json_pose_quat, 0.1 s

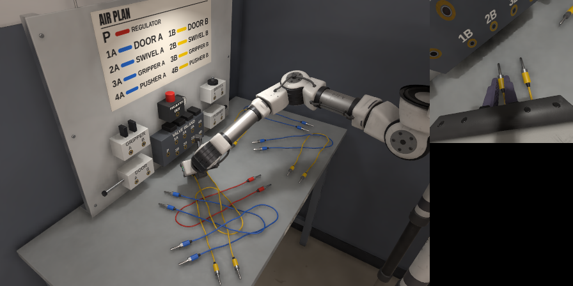R 845 145 847, 55 -32 -77, -50 -87 0, 13. Base. Camera 288 804 1576, 47 -67 -57, -82 -57 0
{"arm": {"position": [0.845, 0.145, 0.847], "rotation": [0.089, 0.909, -0.243, 0.327], "gripper": 0.013}, "base": [0.000, 0.000, 0.000]}

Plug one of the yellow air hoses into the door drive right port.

{"arm": {"position": [0.845, 0.145, 0.852], "rotation": [0.088, 0.909, -0.244, 0.327], "gripper": 0.000}}
